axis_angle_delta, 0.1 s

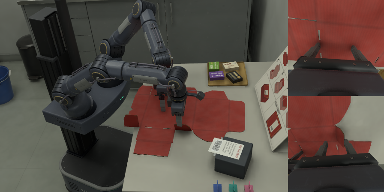R 633 -161 901, -4 13 -99, 29 -95 -14, 56. L 486 -17 835, 0 0 -100, 30 -96 0, 104. Base. Camera 1131 -1152 1885, -44 66 -61, 87 49 -10

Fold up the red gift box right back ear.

right position: -1.2 4.1 0.4; rotation: 0.96 0.28 0.04 5.0; gripper: 5.5
left position: 0.0 0.1 -1.4; rotation: 0.37 0.87 0.31 0.3; gripper: 10.4
base: 0.0 0.0 0.0
